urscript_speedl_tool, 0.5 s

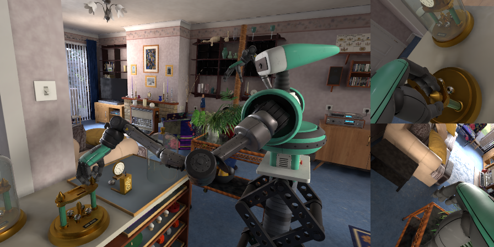R 326 10 1416, 1 100 1, -85 1 52, 96, tips 15 -12 123, 21 106 124, 4 106 125, -13 107 122, -28 104 102. L -321 372 670, 0 100 0, 82 0 57, 15, tips 16 -31 124, 23 -62 125, 6 -62 125, -10 -40 65, -21 -39 59. Base. Camera 1332, 1 22 97, 100 -4 0

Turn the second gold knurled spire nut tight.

speedl(in_tool([0.000, 0.000, 0.000, 0.00, 0.00, 0.00]), a=5) # right
rq_move(0) # right
set_thumb([0.000, 0.000, 0.000]) # right
set_index([0.000, 0.000, 0.000]) # right
set_middle([0.000, 0.000, 0.000]) # right
set_ring([0.000, 0.000, 0.000]) # right
set_little([0.000, 0.000, 0.000]) # right
speedl(in_tool([0.001, 0.000, 0.001, 0.00, -0.01, 2.04]), a=5) # left
rq_move(254) # left
set_thumb([0.000, -0.007, -0.002]) # left
set_index([-0.001, 0.006, -0.002]) # left
set_middle([0.000, 0.005, -0.002]) # left
set_ring([0.000, 0.001, -0.009]) # left
set_little([-0.001, 0.000, -0.005]) # left
set_base([0.000, 0.000, 0.000])
